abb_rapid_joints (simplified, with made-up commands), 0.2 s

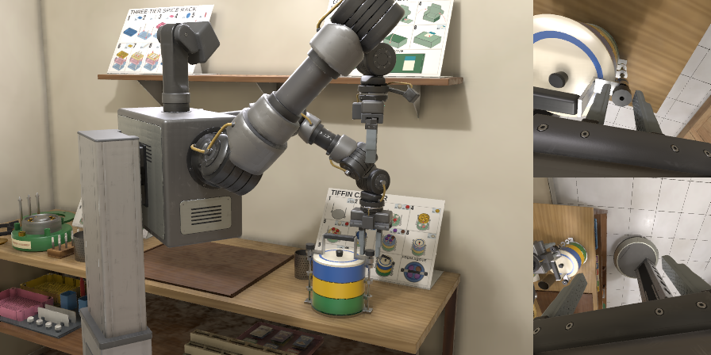R joints 151 35 -121 118 -75 46 -154, 414 -264 515, 0 0 -100, -64 -77 0, 110. L joints 103 -20 -148 56 -37 41 -142, 613 -25 186, 0 0 -100, 62 -79 0, 33. Torso joints 813. Camera -431 -1314 715, 47 86 -19, 88 -48 0
T_ROB_R: MoveAbsJ [151.1,34.5,-120.8,118.0,-74.6,46.3,-153.8], v10, fine, tool0;
T_ROB_R: g_MoveTo 110.0;
T_ROB_L: MoveAbsJ [102.9,-20.1,-147.8,55.8,-37.5,41.4,-141.9], v10, fine, tool0;
T_ROB_L: g_MoveTo 33.2;
Set_torso [812.9];

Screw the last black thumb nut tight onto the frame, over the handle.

T_ROB_R: MoveAbsJ [151.1,34.5,-120.8,118.0,-74.5,46.2,-153.7], v10, fine, tool0;
T_ROB_L: MoveAbsJ [101.8,-19.4,-144.5,54.6,-42.1,39.8,-136.8], v80, fine, tool0;
T_ROB_L: g_MoveTo 40.2;
